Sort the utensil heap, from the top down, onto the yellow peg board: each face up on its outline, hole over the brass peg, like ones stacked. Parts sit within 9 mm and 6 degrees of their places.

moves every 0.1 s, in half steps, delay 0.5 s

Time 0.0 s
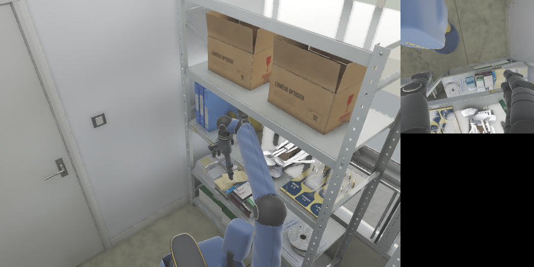C538 R523782542500600499465500594152t500408677i515590678m485590678e557734429

R498498498
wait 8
R494498496t500501500i500499500m500499500
R478498484t500509500i500491500m500491500e498498496
R464498474t500512500i500488500m500488500e498498496
R472498480t500511499i500489499m500489499e500500498
Rt500508499i500490499m500490499e504500502
R498500498t500506500i500489500m500489500
Rt500506500i500488500m500488500
Rt500506500i500488500m500488500
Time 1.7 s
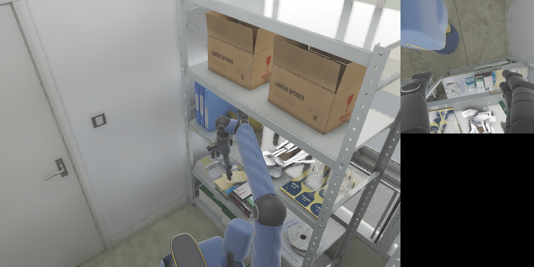C538 R519782539500600500465500594142t500417677i515581679m485581679e556733428

R498498498t500507500i500488500m500488500
R498498498t500508500i500488500m500488500
R496496496t500509500i500488500m500488500
Rt500509500i500488498m500488498
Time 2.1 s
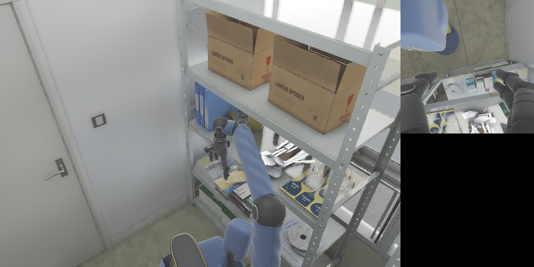C538 R518782538500600500465500594122t500425677i515570678m485570678e556733428

Rt500509500i500488492m500488492
Rt500509500i500488487m500488487
Rt500510500i500488485m500488485
Rt500510498i500489490m500489490
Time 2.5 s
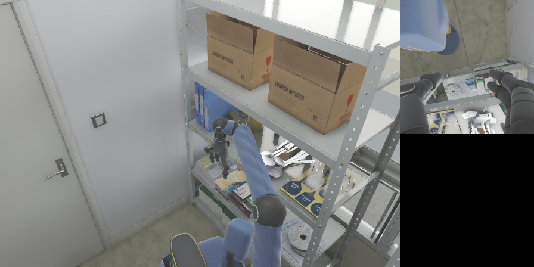C538 R518782538500600499465500594095t500435677i515553678m485553678e557733428

Rt500512491i500490495m500490495
Rt500512485i500491498m500491498 B497503501
Rt500511484 B492507502
Rt500510490i500495500m500495500 B487510503
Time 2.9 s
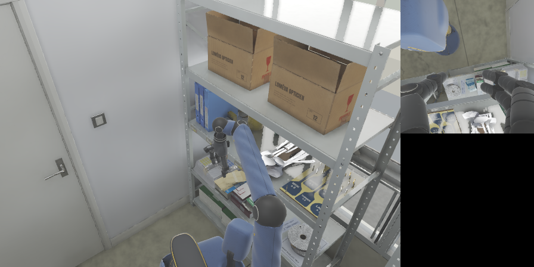C538 R518782538500600499465500594067t500447677i515536665m485536665e557733428

Rt500508496i500496500m500496500 B482514505
Rt500506499 B478517506
Rt500505500 B474521507
Rt500507500 B469524508
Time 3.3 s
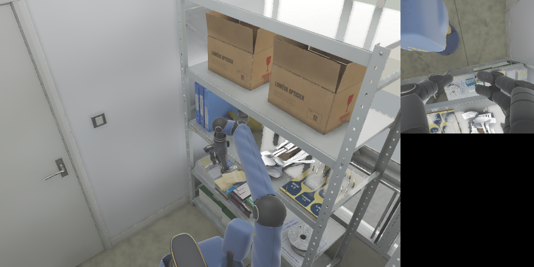C538 R517782538500600500465500594043t500461665i515526660m485526660e556733428

R496500502t500505499i500498499m500498499 B465527509
Rt500501500i500500501m500500501 B461531510
Rt500502499i500498499m500498499 B458533511
Rt500501501i500501500m500501500 B455535512
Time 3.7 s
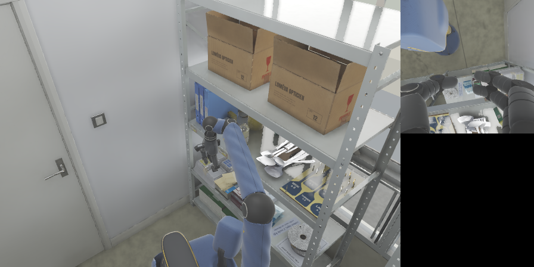C538 R502782542500600500463500593028t500471658i515522660m485522660e543733433

B451538512
B449540513
B447541514
B445543514
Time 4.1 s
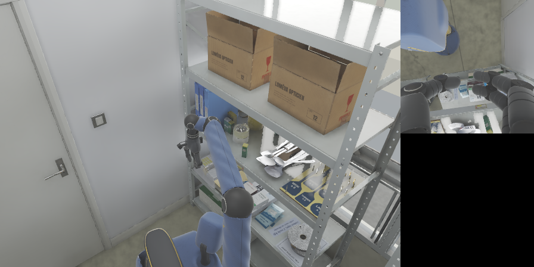C538 R482782547500600500460500592023t500475658i515521660m485521660e528733438

B444544514
B443544515
B442545515
B442545515
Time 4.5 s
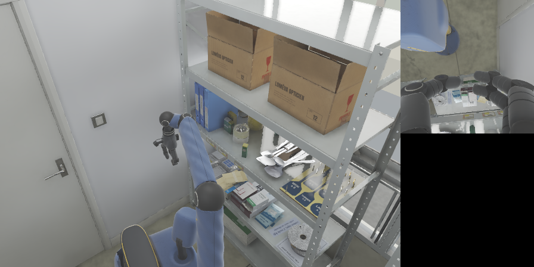C538 R446782555500600500456500590022t500477659i515522660m485522660e495733449

B443545515
B443544515
B444543514
B446542514
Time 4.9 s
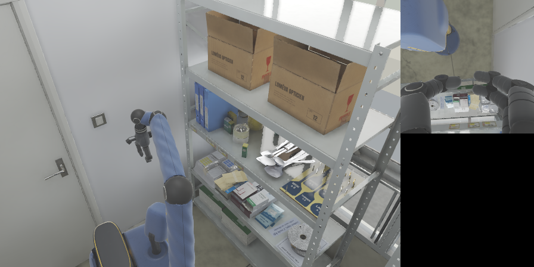C538 R415782560500600499453500588022t500477659i515522660m485522660e471733455

B448541514
B449540513
B452537512
B455535512
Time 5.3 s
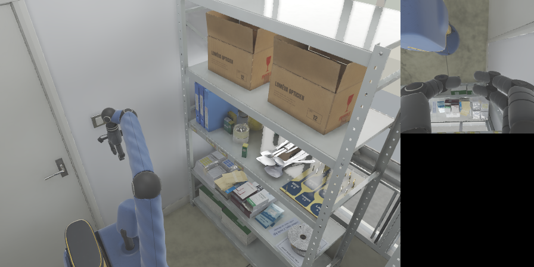C538 R378782565500600499449501586022t500477659i515522660m485522660e439733462

B458533511
B462530510
B466527509
B470524508
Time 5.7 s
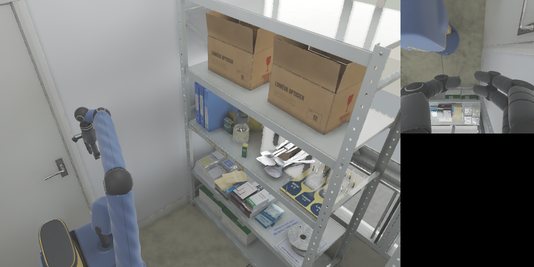C538 R341782568500600499445501584022t500477659i515522660m485522660e403733469

B474520506
B479516505
B483513505
B488510503
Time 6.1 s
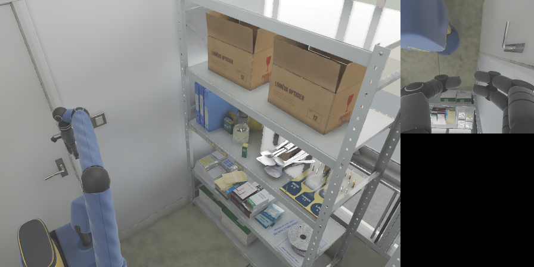C538 R316782569500600499443501582022t500477659i515522660m485522660e381733472

B493506502
hold
hold
hold
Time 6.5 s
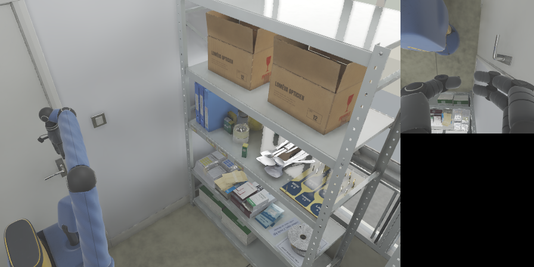C538 R302782569500600499441501581022t500477659i515522660m485522660e369733473

hold
hold
R498496498
R498492498e500494500
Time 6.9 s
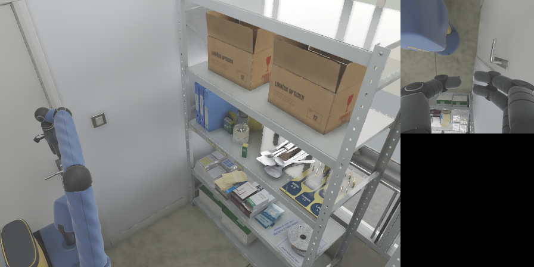C538 R299782569500600499441500581022t500477659i515522660m485522660e366733473

R498486498e500486500
R498478498e500478500
R498472498e500472500
R498466498e500466500
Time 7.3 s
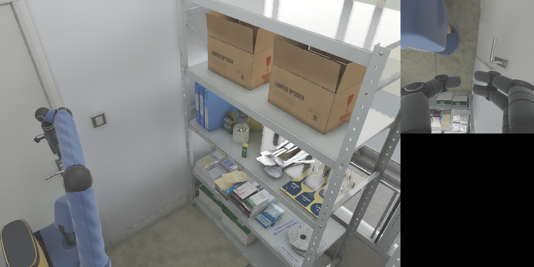C538 R299782569500600499441500581022t500477659i515522660m485522660e366733473

R498460498e500462500
R500454498e504460502
R500450498e508460504
R498448498e510462506
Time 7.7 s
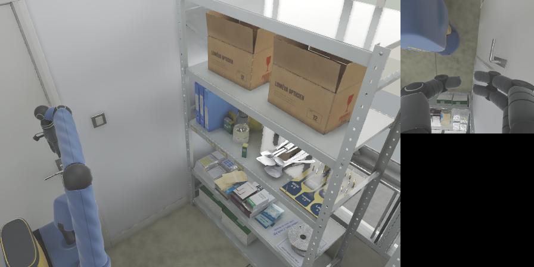C538 R299778569500600499441500581022t500477659i515522660m485522660e366731473

R498454496e504462504
R498460496e498458500
R498458498e498456500
R498456498e500458500
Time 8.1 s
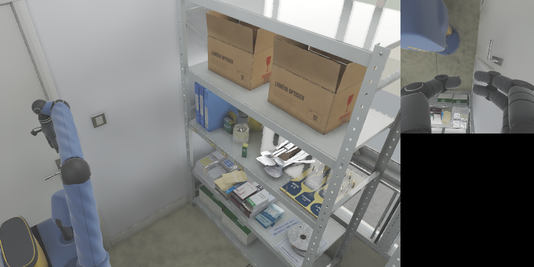C538 R299769569500600499441500581022t500477659i515522660m485522660e367723474

R498456498e502460500
R498456498e502460502
R498458498e500458500
R498458498e500458500
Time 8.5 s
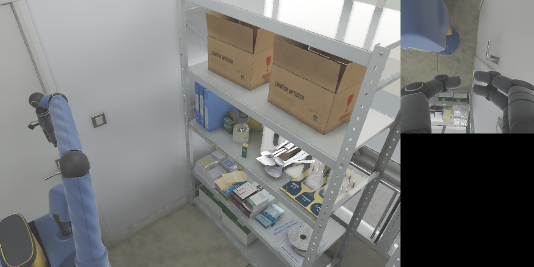C538 R299760569500600500441500581022t500477659i515522660m485522660e368714474

R498458498e500458500
R498456498e500458500
R498458498e500458500
R498456496e502460502
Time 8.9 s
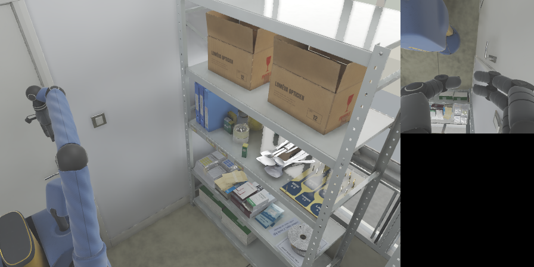C538 R299750569500600499441500581022t500477659i515522660m485522660e368705474

R500456496e502460500
R500458498e500460500
R498460498e500460500
R498460498e500460500
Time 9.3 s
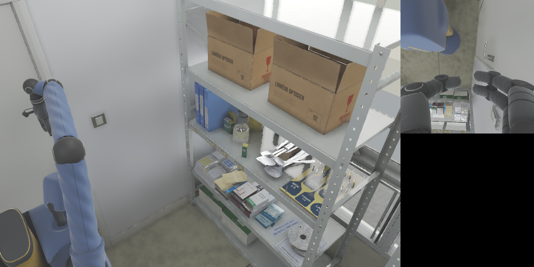C538 R299740569500600499441500581022t500477659i515522660m485522660e368693474

R498458498e500460500
R498458498e500460500
R498460498e500460500
R498458496e502462502
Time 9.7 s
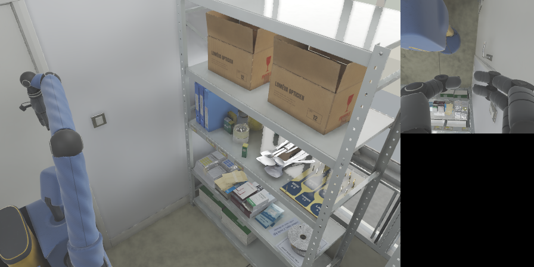C538 R300732569500600499441500581022t500477659i515522660m485522660e368687474

R498456496e502460502
R498460498e498458500
R498458498e498458500
R498456498e502460502
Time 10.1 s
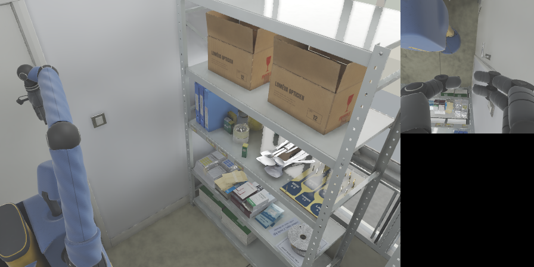C538 R299723569500600499441500581022t500477659i515522660m485522660e368678474

R498456498e504460502
R498458498e502460502
R498458496e500458500
R498456496e500458500
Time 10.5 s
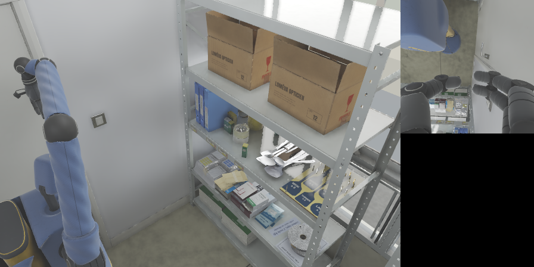C538 R299713569500600499441500581022t500477659i515522660m485522660e368667474

R498458498e500458500
R498456498e502458500
R498458498e500458500
R498456498e502458500
